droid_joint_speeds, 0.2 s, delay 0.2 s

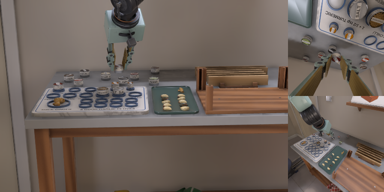R joints 62 54 97 72 41 43, 634 -675 93, 64 13 -76, -23 97 -2, 33. Torso joints 165. Camera -1024 -741 472, 96 -1 -29, -2 -100 -1

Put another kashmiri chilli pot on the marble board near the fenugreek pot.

[0.08, -0.09, 0.42, 0.18, 0.02, -0.51, 0.82, 0.000]
